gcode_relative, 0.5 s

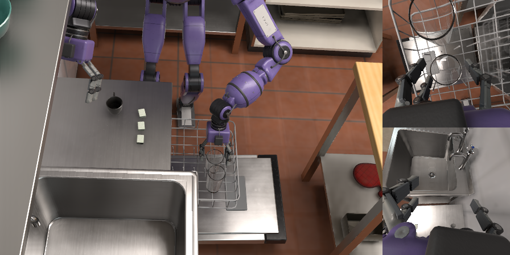R 796 -317 1186, 69 -15 -71, -21 -98 0, 128. L 583 184 514, 35 0 -94, 0 -100 0, 94. Camera 1639 -62 2314, -56 7 -83, 1 100 8

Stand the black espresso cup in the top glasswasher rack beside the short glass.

T2 G91 G1 X0.0 Y-2.7 Z109.2
